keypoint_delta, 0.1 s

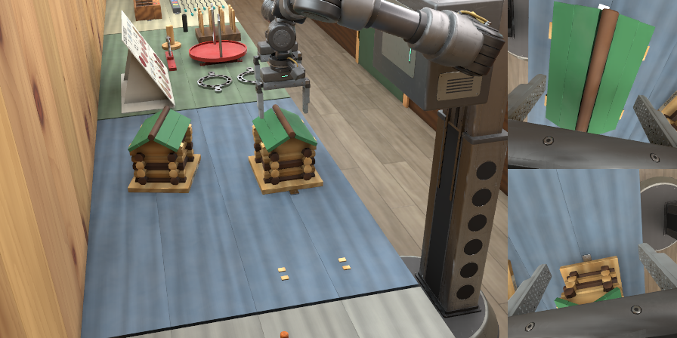R 46 637 1667, 0 100 0, 98 0 21, 110. L 52 641 1458, 0 100 0, -98 0 -19, 110. Base. Camera 838, -2 49 87, 100 4 0

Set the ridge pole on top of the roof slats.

R501500500499499499499500499 L508470460500500500500500500 B500500500
